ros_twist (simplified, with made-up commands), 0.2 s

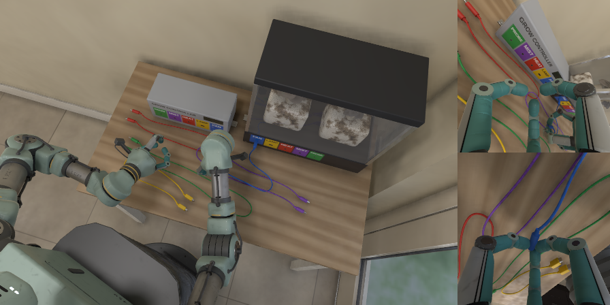R 526 11 54, -1 5 -100, -96 -26 0, 7, tips 0 -15 132, 7 7 131, -8 7 131. L 489 195 131, 88 7 -47, 46 4 88, 22, tips 0 19 132, 16 -9 132, -16 -9 132. Base. Camera 245 -186 1101, 33 17 -93, 54 -84 4

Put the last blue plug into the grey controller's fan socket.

right_twist: {linear: {x: 0.018, y: 0.000, z: 0.057}, angular: {x: 0.79, y: 0.33, z: -1.06}}
right_gripper: {position: 0.000}
right_thumb: {thumb_x: 0.000, thumb_y: 0.000, thumb_z: 0.000}
right_index: {index_x: 0.000, index_y: 0.000, index_z: 0.000}
right_middle: {middle_x: 0.000, middle_y: 0.000, middle_z: 0.000}
left_twist: {linear: {x: -0.004, y: -0.005, z: 0.003}, angular: {x: -0.04, y: -0.03, z: 0.04}}
left_gripper: {position: 0.017}
left_thumb: {thumb_x: 0.000, thumb_y: 0.009, thumb_z: -0.001}
left_index: {index_x: -0.001, index_y: 0.000, index_z: 0.002}
left_middle: {middle_x: 0.002, middle_y: 0.000, middle_z: 0.002}
cmd_vel: {linear: {x: 0.000, y: 0.000}, angular: {z: 0.00}}
